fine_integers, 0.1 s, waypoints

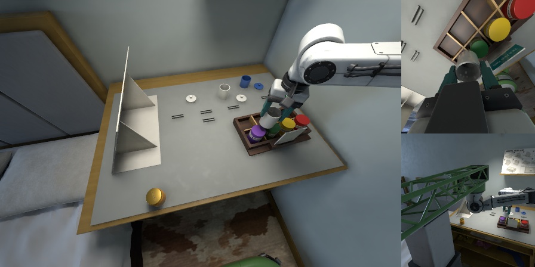R 765 -140 170, 0 1 -100, -55 -84 -1, 55. Base. Head -12 58. Camera 510 181 545, 52 -11 -85, -21 -98 0
76514,-13967,16969,-30036,8981,47,5501,0,0,0,-2079,10118

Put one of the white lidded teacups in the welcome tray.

80705,-20528,16764,-30025,9053,-37,4179,61,-19,0,-2199,10102
